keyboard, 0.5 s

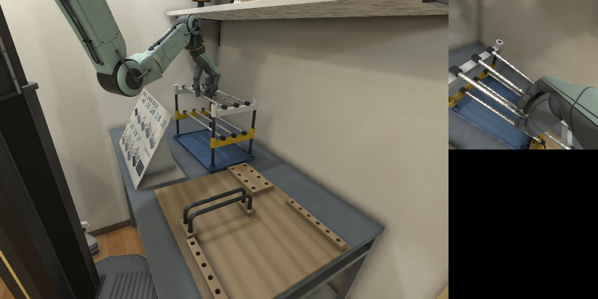R -84 242 978, -19 97 -14, 82 24 52, 18, tips 19 38 149, 31 74 150, 8 75 150, -13 49 78. Base. Camera 524, 2 46 89, 100 -5 0

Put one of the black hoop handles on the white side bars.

> r16 ring 0 -1 2
